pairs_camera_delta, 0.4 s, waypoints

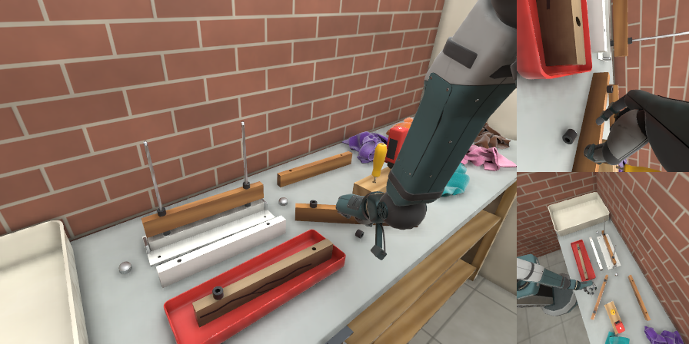R 258 119 735, 44 40 80, -73 -37 58, 24, tips 16 19 125, 21 72 128, 6 43 74. Base. Camera 527, -3 -88 -48

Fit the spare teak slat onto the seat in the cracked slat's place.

position x=-3 y=-26 z=-10 rotation rx=-7.3 ry=+1.1 rz=+3.1 grip=-1 thumb thumb_x=+0 thumb_y=+1 thumb_z=+0 index index_x=+0 index_y=+3 index_z=+0 middle middle_x=+0 middle_y=+0 middle_z=+0 | base forward=+0 left=+0 turn_left=+0.0
